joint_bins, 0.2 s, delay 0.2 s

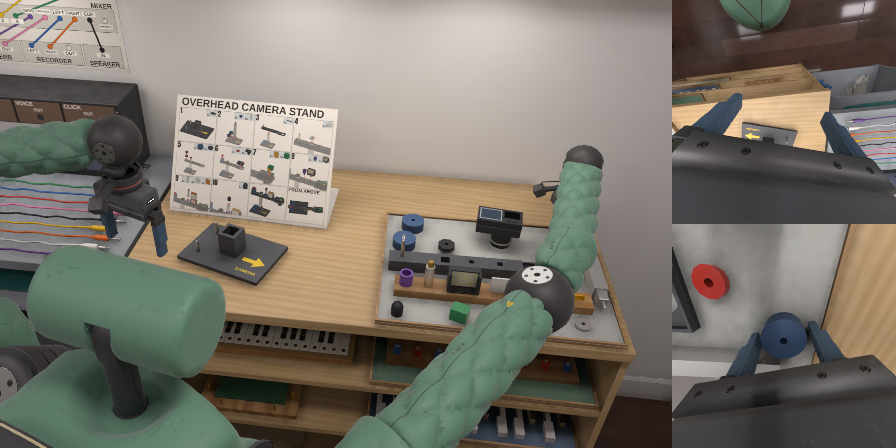R joints 97 21 -104 27 -77 90 -122, 1094 -395 23, 0 0 -100, 80 60 0, 65. L joints 138 73 -98 142 128 -102 72, 393 301 237, 0 0 -100, 0 100 0, 110. Torso joints 473. Base. Camera -276 -446 966, 72 36 -59, 45 -89 2

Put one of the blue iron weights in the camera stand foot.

128 127 128 126 128 128 127 96 128 128 128 128 128 128 128 255 128 128 128 128
